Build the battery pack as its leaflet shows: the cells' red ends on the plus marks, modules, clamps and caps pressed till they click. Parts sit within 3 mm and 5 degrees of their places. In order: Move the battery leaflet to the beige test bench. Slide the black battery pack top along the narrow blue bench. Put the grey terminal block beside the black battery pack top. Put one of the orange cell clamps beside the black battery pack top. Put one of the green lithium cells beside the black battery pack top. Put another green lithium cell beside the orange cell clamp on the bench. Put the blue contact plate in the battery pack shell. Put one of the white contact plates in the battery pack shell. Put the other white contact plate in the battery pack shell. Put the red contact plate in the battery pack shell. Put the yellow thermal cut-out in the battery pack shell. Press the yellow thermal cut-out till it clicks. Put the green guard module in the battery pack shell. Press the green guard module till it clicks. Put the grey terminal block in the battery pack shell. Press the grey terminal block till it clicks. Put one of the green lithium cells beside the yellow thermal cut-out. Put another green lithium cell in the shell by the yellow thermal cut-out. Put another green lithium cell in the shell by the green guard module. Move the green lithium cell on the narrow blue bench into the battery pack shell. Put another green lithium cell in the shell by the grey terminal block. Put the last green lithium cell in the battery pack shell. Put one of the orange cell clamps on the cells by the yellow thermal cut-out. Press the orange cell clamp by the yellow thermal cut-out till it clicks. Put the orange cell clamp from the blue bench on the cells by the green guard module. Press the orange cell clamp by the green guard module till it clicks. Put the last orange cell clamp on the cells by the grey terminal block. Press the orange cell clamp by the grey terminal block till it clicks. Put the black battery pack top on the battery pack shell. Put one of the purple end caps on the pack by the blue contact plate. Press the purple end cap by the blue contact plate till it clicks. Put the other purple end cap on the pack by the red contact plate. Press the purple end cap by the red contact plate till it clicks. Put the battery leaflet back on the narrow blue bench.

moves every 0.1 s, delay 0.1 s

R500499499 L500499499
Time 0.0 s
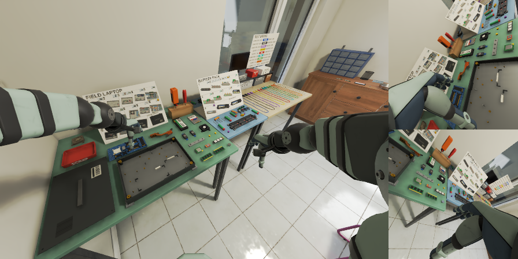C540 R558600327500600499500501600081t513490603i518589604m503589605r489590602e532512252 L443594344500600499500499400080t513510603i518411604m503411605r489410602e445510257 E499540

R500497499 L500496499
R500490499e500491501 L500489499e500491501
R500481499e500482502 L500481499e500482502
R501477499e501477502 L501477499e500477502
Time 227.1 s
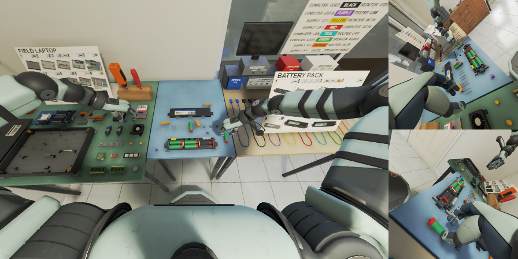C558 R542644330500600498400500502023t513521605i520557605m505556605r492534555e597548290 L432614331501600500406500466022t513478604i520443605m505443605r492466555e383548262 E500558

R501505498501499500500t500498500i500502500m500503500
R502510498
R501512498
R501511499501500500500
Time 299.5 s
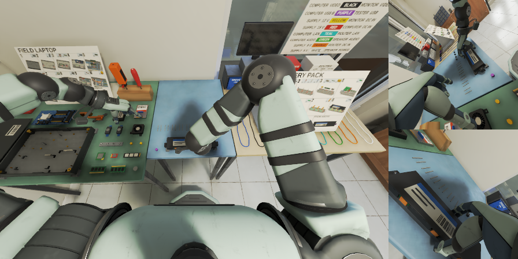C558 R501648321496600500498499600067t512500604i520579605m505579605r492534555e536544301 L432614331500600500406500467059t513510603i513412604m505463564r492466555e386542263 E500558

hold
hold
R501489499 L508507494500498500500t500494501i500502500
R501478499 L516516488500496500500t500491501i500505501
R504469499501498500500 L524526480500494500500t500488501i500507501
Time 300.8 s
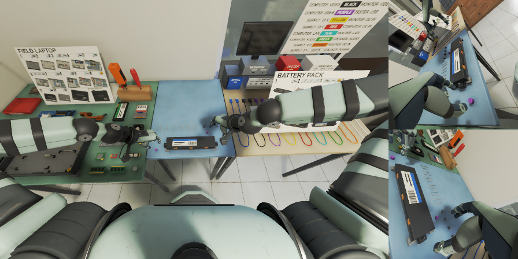C558 R530626324497600499450499586067t512500604i520579605m505579605r492534555e592534285 L454641313500600500415500447019t513481605i513435606m505464563r492466555e385551269 E500558

R558481508501469499500 Lt500498500i500505500
R558482508501470499500 Lt499500500i500503500
R557482507500471499500 Lt500497499i500503499m500500499r500500499
R549484505500475498500 L499500499t500499500i500503500m501500500r500501500
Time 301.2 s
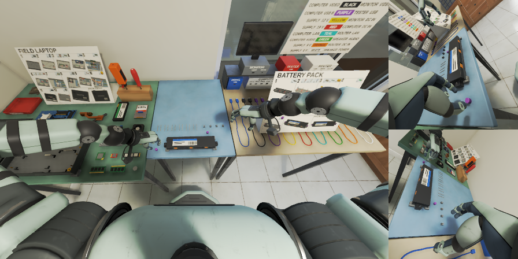C558 R555618328498600499418499557067t512500604i520579605m505579605r492534555e614544265 L454643314500600500415500448013t513479605i513442606m505464563r492466555e385553271 E500558

R537488504500481498500 Lt500499500i500502500r500501500
R522492502500489499500e498498502 Lt500499500i500502500m500500499r500500499
R509496501500495499500e499500503 Lt500499500m499500500r500499500
Li499500500
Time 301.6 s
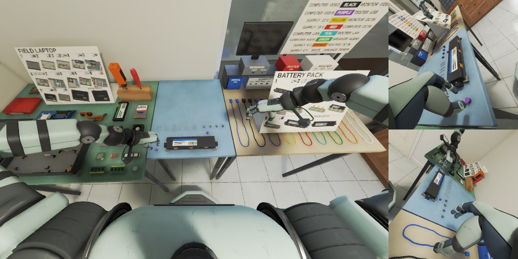C558 R568614330499600499407499536067t512500604i520579605m505579605r492534555e616544261 L454644313500600500415500448010t513477604i513445605m505464562r492467555e385553271 E500558

Lm500500501r500500501
hold
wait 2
R499501498 L499499499
hold
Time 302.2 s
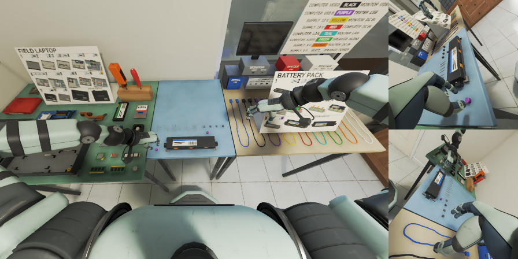C558 R568614330500600499407500536067t512500604i520579605m505579605r492534555e616544262 L454644313500600500415500448010t513477604i512444605m505464562r492466556e385553271 E500558

R499500499 L499500499
hold
hold
L499506499
L499512499
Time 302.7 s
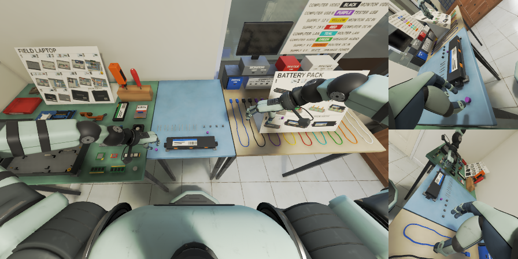C558 R568614330500600499407500536067t512500604i520579605m505579605r492534555e616544262 L454644313500600500415500448010t513477604i512444605m505464562r492466556e385553271 E500558

L500514499
L500513499
L500512500e502509507
L500511499e500509505
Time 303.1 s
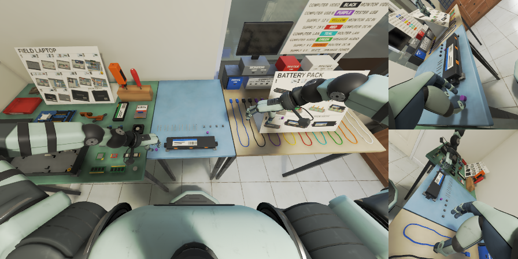C558 R568614330500600499407500536067t512500604i520579605m505579605r492534555e616544262 L454649313500600500415500448010t513477604i512444605m505464562r492466556e386556273 E500558

L500507499
hold
hold
hold
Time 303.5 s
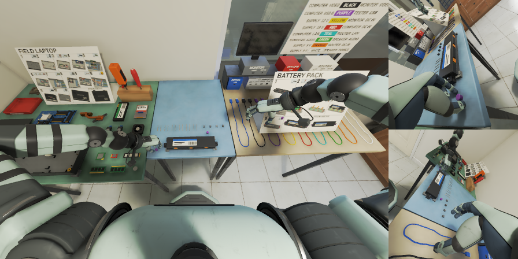C558 R568615330500600499407500536067t512500604i520579605m505579605r492534555e616544262 L454652314500600501415501448010t513477604i512445605m505464562r492466556e386558275 E500558

L498500499t499499500i500501500
L498499498t500496500i501505500
Lt500496500
Lt500496500i501505500
Lt499496500i500505500
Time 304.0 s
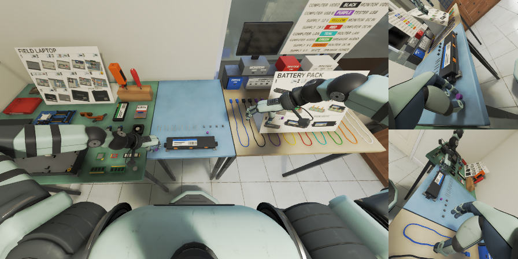C558 R568615330500600499407500536067t512500604i520579605m505579605r492534555e616544262 L453652313500600500415500448005t513474604i513448605m505464562r492466556e385558274 E500558

Lt500496500i500505500
Lt500498499i500503499
Lt501496499i501504498m500500498r500500498
Lt501494498i501505498m500500497
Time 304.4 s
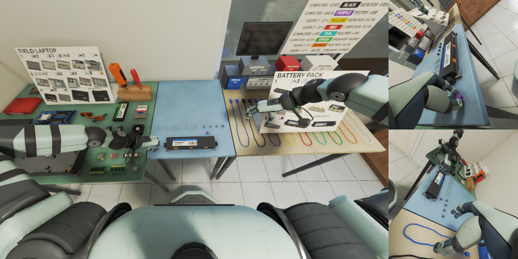C558 R568614330500600499407500536067t512500604i520579605m505579605r492534555e616544262 L453652313500600500415500448002t512473605i513451606m505464563r492466556e385558274 E500558

Li501506499r500500497
Lm500500497
L500496499
L500492500r500499498
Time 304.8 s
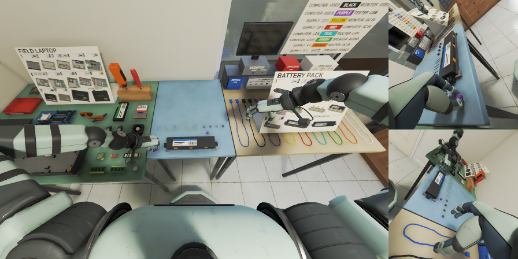C558 R568614330500600499407500536067t512500604i520579605m505579605r492534555e616544262 L453652313500600500415500448002t513472604i513451606m505464559r492466553e385558274 E500558

L501484500500498500500
L502478499499494500500
L506480501500484500500
L510486504500473500500
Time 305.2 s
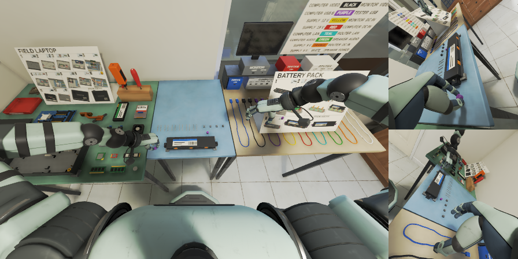C558 R568615330500600499407500536067t512500604i520579605m505579605r492534555e616544262 L454646313500600500417500445002t513472604i513451606m505464558r492465551e385555271 E500558

L512493505500467500500
L512497506500466500500
L512499505500468501500
L511498504500470500500
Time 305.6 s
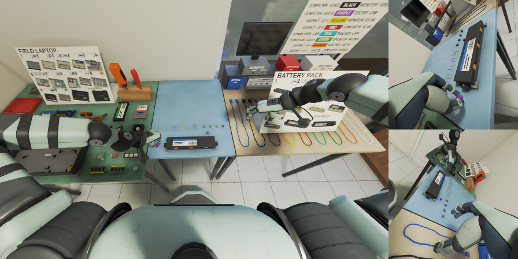C558 R568614330500600499407500536067t512500604i520579605m505579605r492534555e616544262 L458643316500600499448499415002t513472604i513451606m505464558r492465551e393548280 E500558

L511498503501472500500
L511499503501472500500
L510500504501475500500
L506505503501483499500
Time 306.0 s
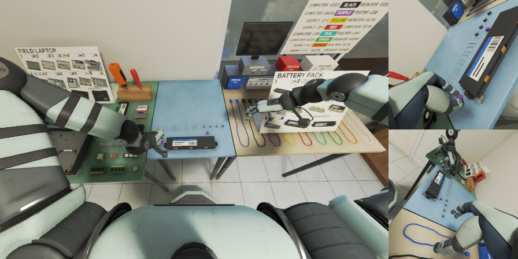C558 R568615330500600499407500536067t512500604i520579605m505579605r492534555e616544262 L463642317499600500486499401002t513472604i513451606m505464558r492465551e422536295 E500558

L502510500501491499500
L498508499
L498503499500499500500
hold
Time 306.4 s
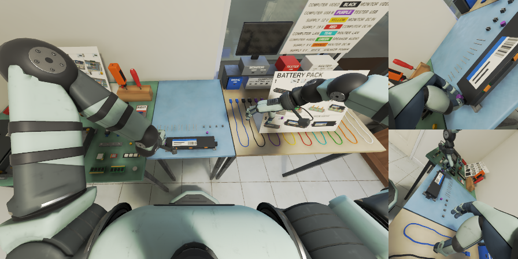C558 R568615330500600499407500536067t512500604i520579605m505579605r492534555e615544262 L464645318500600500502500400002t513472604i513451606m505464558r492465551e436537299 E500558

hold
L501500500500500497500
L501501500500500495500e480506499
L500503500e484508501
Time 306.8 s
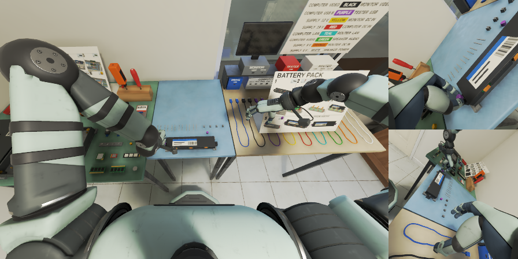C558 R568615330500600499407500536067t512500604i520579605m505579605r492534555e615544262 L464645318501600500503500400002t513472604i513451606m505464558r492465551e435537299 E500558

L500504499e494507503
L500504499e499505503
L500504499e500505503
Le499504502
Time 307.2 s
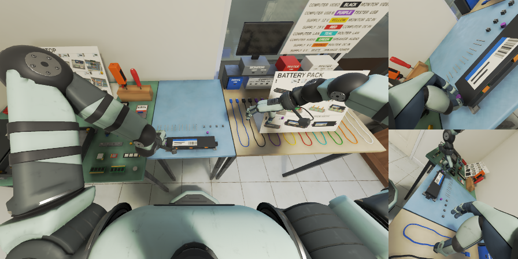C558 R568614330500600499407500536067t512500604i520579605m505579605r492534555e616544262 L465647319504600500503500400002t513472604i513451606m505464558r492465551e432539300 E500558

hold
hold
Lt501496499i501505498m500500499
Lt500499500i500502500m500500499
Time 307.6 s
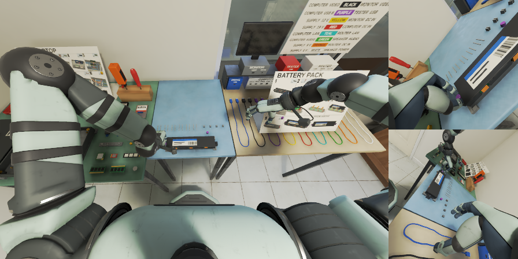C558 R568614330500600499407500536067t512500604i520579605m505579605r492534555e616544262 L465647319504600500503500400002t513472604i513451606m505464558r492465551e432540301 E500558

Lt500501500i500499500m500500501
Lm500500501
Li500499500
Lt500501500i500498500
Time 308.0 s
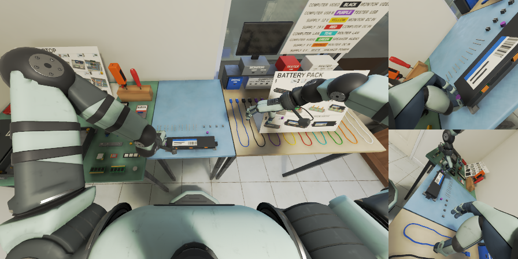C558 R568614330500600499407500536067t512500604i520579605m505579605r492534555e616544262 L465647319504600500503500400004t512474605i513450606m505464558r492465551e432540300 E500558

Lt500503500i499496500
Lt500505500i499494499m500500501r500500501
Lt500504500m500500502r500501503
Lt501501500i500497500r500501504
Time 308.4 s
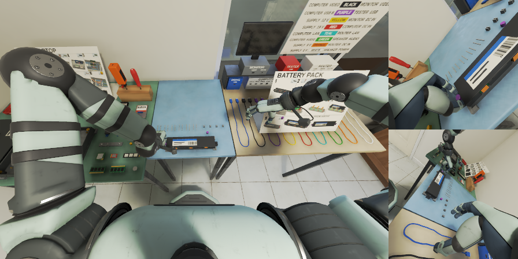C558 R568614330500600499407500536067t512500604i520579605m505579605r492534555e616544262 L465647319504600500503500400008t512476605i513447606m505463559r492465551e432540300 E500558

Lt500499500i500499500m500500502
Lm500500502r500500502
Lt500499500i500501500
hold
L499499499
L499496499
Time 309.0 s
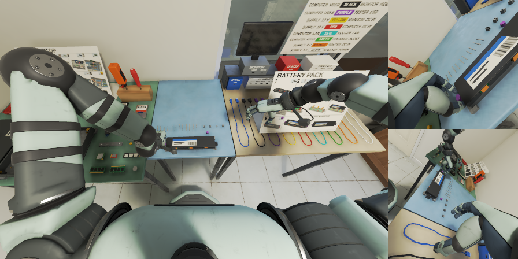C558 R568614330500600499407500536067t512500604i520579605m505579605r492534555e616544262 L465647319504600500503500400010t513477604i513445606m505464562r492466555e432540300 E500558

L499492499
L499491499501500501500
L498492499501500503500
hold
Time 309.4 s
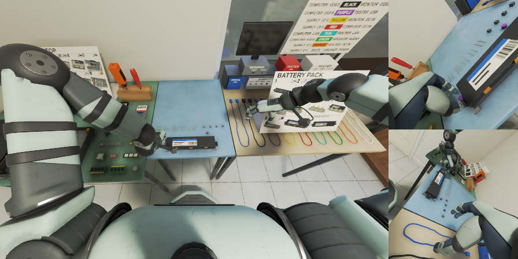C558 R568614330500600499407500536067t512500604i520579605m505579605r492534555e616544262 L465645319503600501503501400010t513477604i513445606m505464562r492466555e432538299 E500558

hold
hold
hold
hold
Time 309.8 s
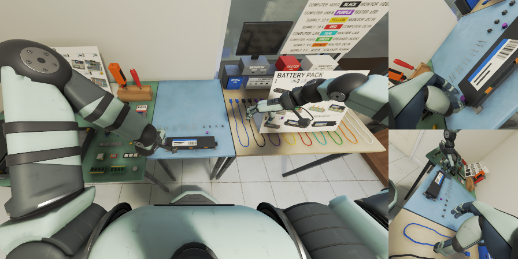C558 R568614330500600499407500536067t512500604i520579605m505579605r492534555e616544262 L464644319501600501503501400010t513477604i513445606m505464562r492466555e434537299 E500558

Lt500498500i500503500
Lt500495500i500506500
Li500506500
Lt500495500i501507500
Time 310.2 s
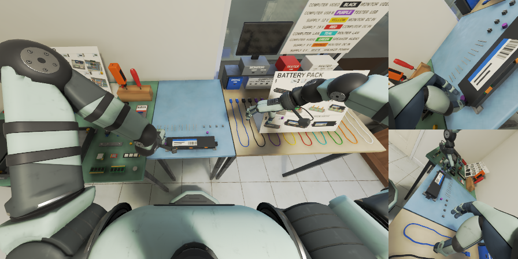C558 R568614330500600499407500536067t512500604i520579605m505579605r492534555e616544262 L464644319501600501503501400005t513474605i513449606m505464562r492466555e434537299 E500558

Lt500495500i501507500
Lt500495500i501507499
Lt500495500
Lt500495500
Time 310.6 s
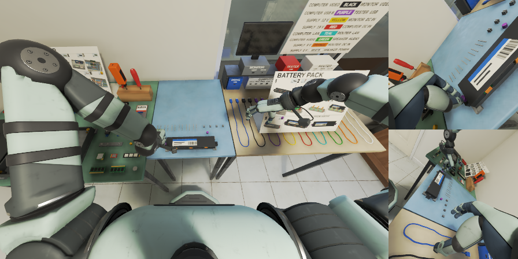C558 R568614330500600499407500536067t512500604i520579605m505579605r492534555e616544262 L464644319501600501503501400000t513468605i514457606m505463562r492466555e434537299 E500558

Lt500498500
Lt500494498i501506498m500500499r500500499
Lt500494498i501508498m500500497r500500497
hold
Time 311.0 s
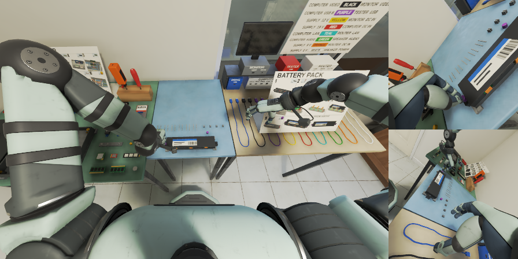C558 R568614330500600499407500536067t512500604i520579605m505579605r492534555e616544262 L464644319501600501503501400000t513466605i514457605m505463562r492466555e434537299 E500558

Lt501494498m500500497
Lt501495499i501503499m500500497r500500498
L499500499t501495499i500501500m500500499r500499500
L499502499m500500502r500500501
L499505499m500500503r500500502
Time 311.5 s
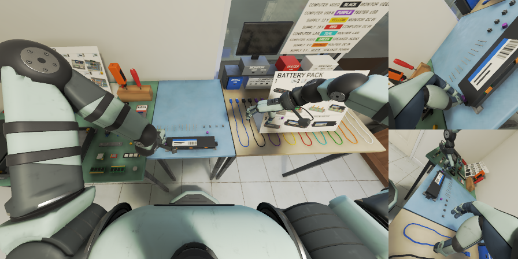C558 R568614330500600499407500536067t512500604i520579605m505579605r492534555e616544262 L464644319501600501503501400000t512467605i515459605m505463557r492466552e434537299 E500558

L500507499t501492498i501506498m500500501r500500501
L500507499m500500499r500500499
L499506499t501493498i501506498
Lt501494498i501505498
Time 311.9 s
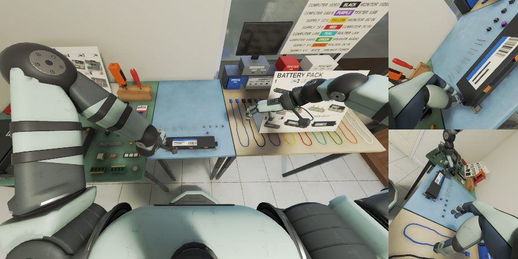C558 R568614330500600499407500536067t512500604i520579605m505579605r492534555e616544262 L464646319501600501503501400000t512466605i514457605m505463559r492466553e434539300 E500558

hold
Li501504499
L499505499t501498500i500501500m500500501r500500501
Rt500499500i499501500m500495499 Lt501497499m500500502r500500502
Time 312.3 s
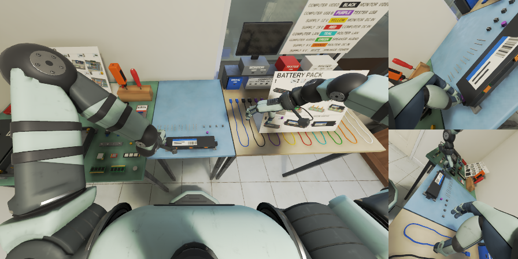C558 R568615330500600499407500536067t512500604i520579605m505579605r492534555e615544262 L464646319501600501503501400000t511466605i514458605m505464559r492466552e434539301 E500558

Rt500496500i497505500m499478493 Lt502493498i501506498m500500501r500500501
Rt501492500i495508500m499465478 Li501506498
Rt500491499i494508499m500466467 Lt502493498m500500498r500500498
Rt500494499i498504499m499480468
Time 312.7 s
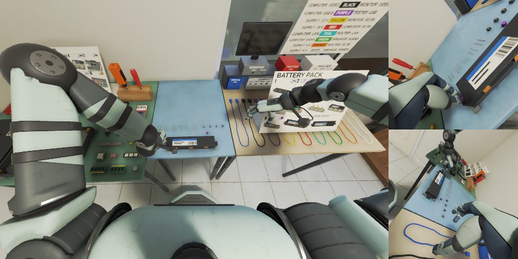C558 R568614330500600499407500536063t512495604i517585605m505557597r492534555e615544263 L464646319501600501503501400000t511466605i514458605m505464560r492466553e434539301 E500558

Ri498502499m500493483 Lm500500498r500499498
Rm501498494
Ri498502499m501499495
R497500500t501501500i499498500 L499503499
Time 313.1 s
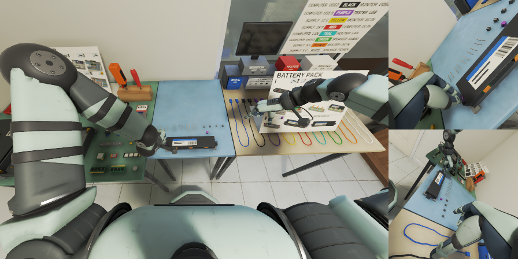C558 R568614330500600499407500536060t512490603i514587605m505537567r492534555e615544263 L464646319501600501503501400000t511466605i514458605m505463558r492465551e434539301 E500558

R487505501500503500500t500505501i499494500 L499494499t501498499i500501499m500500501r500500501
R475512503500507500500t500508501i500492500m500500499 L498483499500501500500t501507500i499491501m500500503r500501503
R461519504500511500500t500510501i500491500 L494470501500505500500t501512500i498483501m500500505r500501504
R451523505500514500500t500510500i500491500 L490464502500510500500t501511500i499486500
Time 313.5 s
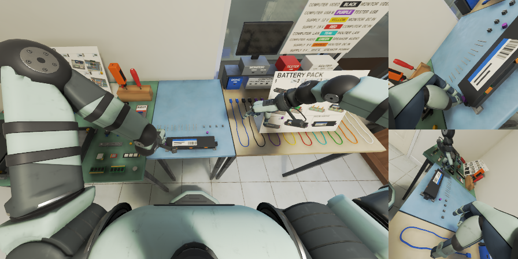C558 R563617330500600499408500540051t513494604i513580606m505536562r492534555e615544264 L464643319501600501502501400000t512468605i514457605m505464559r492465552e433535298 E500558

R448524505500514500500t500511500i500490500 L483470503500517500500i499491499r500500502
R450523506500513500500t500511500i500489500 L477478506500523500500
R450524507501513500500t500511500i500489500 L473482508499527500500
R448526508501515500500t500510500i500489500 L471482510500531501500t500501500
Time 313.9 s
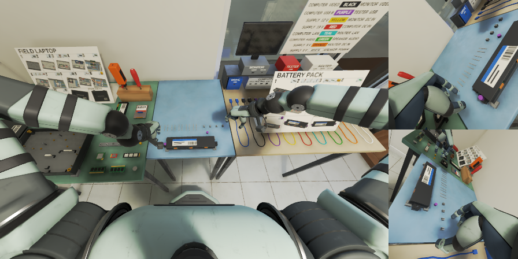C558 R543627334500600498418501557032t513507604i513568605m505536562r492534555e606544277 L458631321501600500480501402012t513478605i513443606m505463563r492466555e406532282 E500558

R449527507501515500500t500509500i500495500 L471481510500534500500
R454526506501513500500t500509500i500495500e458512537 L470481510500535500500
R467523504501509500500t500502500i500495499 L470480510500535500500
R485519501500505501500t500499500i500498500 L470481509500534501500
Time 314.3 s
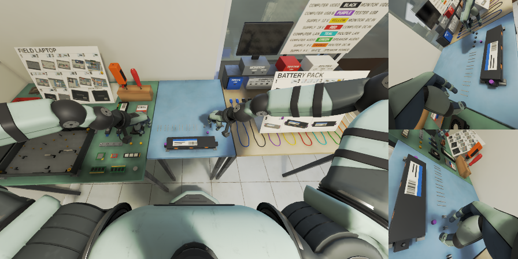C558 R523638337500600499431501572016t513519605i513559606m505536562r492534555e590546294 L447623326501600500438501422013t513479605i512443606m505463563r492466555e386544263 E500558

R497513500t500501500i500499500 L472481509500532501500
R502507499t500503500i500498500 L476483508500529501500
Rt501511497i501490497m500500498r500500498 L482487505500522500500e507493510
Rt500502500i499500500m500501500r499500500 L491493502500511500500e504498507
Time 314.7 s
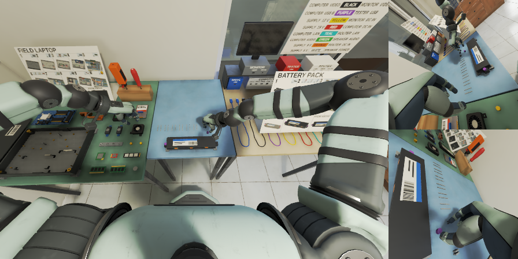C558 R518644337499600499434500575013t513520605i513556605m505536562r492534555e586550298 L434615330500600500409500457013t513479605i512443606m505463563r492466555e385543261 E500558

Rt500500501m500500501r500500501 L498498499
Rt499497501i499505501m500500501r500500501
L501499498500500500500
L501499499
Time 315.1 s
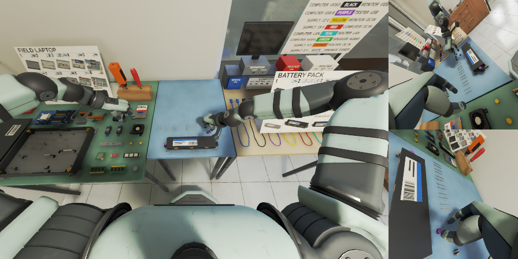C558 R518644337499600499434500575010t513523605i513555605m505537562r492534556e586550298 L432614331501600500406501467013t513479605i512443606m505463563r492466555e386542262 E500558

hold
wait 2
R502499499 L502500499
hold
hold
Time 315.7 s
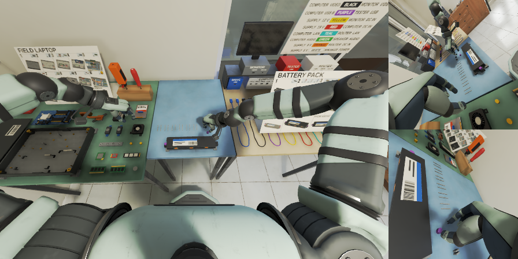C558 R518644337499600499434500575011t512523604i513555605m505537562r492534556e586550298 L432614331501600500406501467013t513479605i512443606m505463563r492466555e386542262 E500558

hold
R501505500501500499500
R502511500
R502514500501500500500
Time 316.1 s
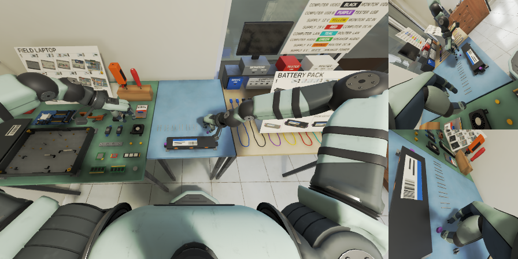C558 R519645338500600500434500575011t512523604i513555605m505537562r492534556e586550298 L432614331501600500406501467013t513479605i512443606m505463563r492466555e386542262 E500558

R502514500
R501513499
R501511498 L501499498
R501506499
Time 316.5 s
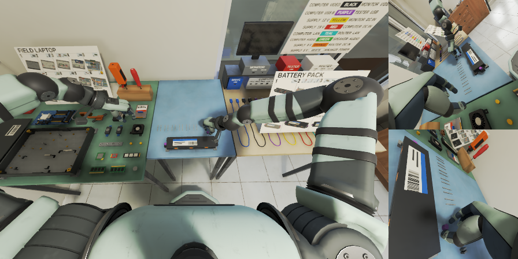C558 R519651338500600500434500575011t512523604i513555605m505537562r492534556e585554300 L432614331501600500406501467013t513479605i512443606m505463563r492466555e386542262 E500558

R501502499
hold
Rt500501500
Rt500502500i500499500
R501500499t500505500i500496500
R501499499
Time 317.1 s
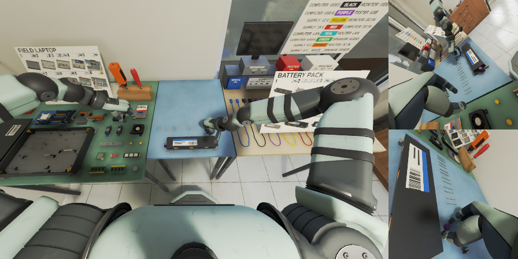C558 R519652338500600500434500575011t512523604i513555605m505537562r492534556e585555301 L432614331501600500406501467013t513479605i512443606m505463563r492466555e386542262 E500558

R500499499t500505500i500496500
Rt500504500i500496500
Rt500504500i500496500
Rt500501500i500498500
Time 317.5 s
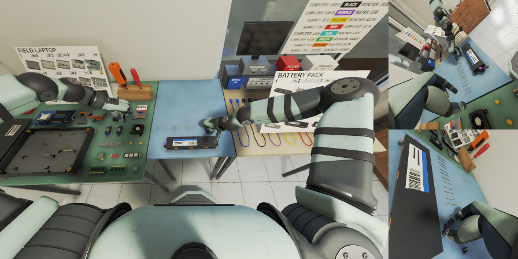C558 R519652338500600500434500575004t512528605i513551605m505537562r492534556e585555300 L432614331501600500406501467013t513479605i512443606m505463563r492466555e386542262 E500558

Rt501504499i501496499m500500499r500500499
Rm500500497r500500498
Rt501506498i501495498r500500497
Rm500500497
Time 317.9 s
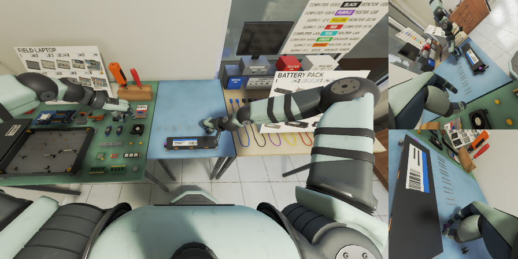C558 R519652338500600500434500575002t513528605i513550606m505537561r492534555e585555300 L432614331501600500406501467013t513479605i512443606m505463563r492466555e386542262 E500558

R501499499r500500498
R501497499t500505499m500500498r500501498
R501493499
R501485498
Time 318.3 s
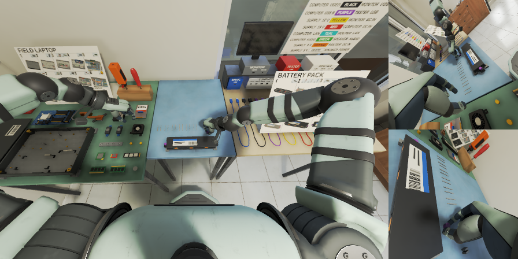C558 R519651338500600500434500575002t513529604i513550605m506537558r492534552e585555300 L432614331501600500406501467013t513479605i512443606m505463563r492466555e386542262 E500558

R502479496500503500500
R508479487500514500500
R513484478500524500500
R516491473500529500500e489486499
